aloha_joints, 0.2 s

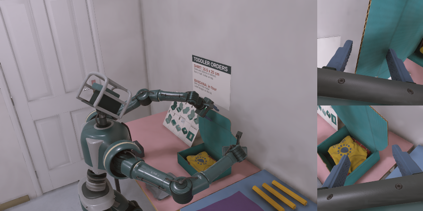R joints 78 65 -66 75 -51 61 -56, 593 -330 261, 49 72 -49, 83 -56 0, 77. L joints 115 -8 -110 46 86 -66 -29, 680 -49 324, 71 3 -71, -71 -3 -71, 63. Torso joints 358. Base. Camera -196 -1232 1055, 37 84 -41, 90 -43 -8
[2.000, -0.147, -1.918, 0.798, 1.493, -1.145, -0.514, 0.57, 1.357, 1.135, -1.156, 1.309, -0.888, 1.067, -0.985, 0.70, 0.358, 0.000, 0.000, 0.000]

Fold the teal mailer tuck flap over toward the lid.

[2.009, -0.134, -1.924, 0.837, 1.478, -1.137, -0.483, 0.54, 1.357, 1.135, -1.156, 1.309, -0.889, 1.067, -0.985, 0.70, 0.358, 0.000, 0.000, 0.000]
